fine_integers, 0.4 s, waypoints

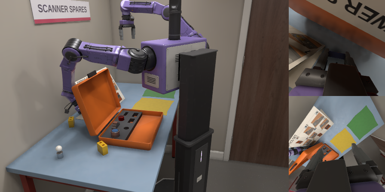R 582 -83 1295, 0 0 -100, 0 -100 0, 94. L 394 348 862, -35 -46 -82, -80 60 0, 51. Base. Camera -718 851 1453, 72 -60 -36, -65 -76 -2
58219,-8296,129528,31411,2,-15,9400,39431,34792,86194,11458,-22992,3638,5132,0,0,0

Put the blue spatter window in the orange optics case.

58137,-8237,129591,31415,7,-3,9400,40569,36448,93394,11429,-22986,3630,4149,-29,0,-11
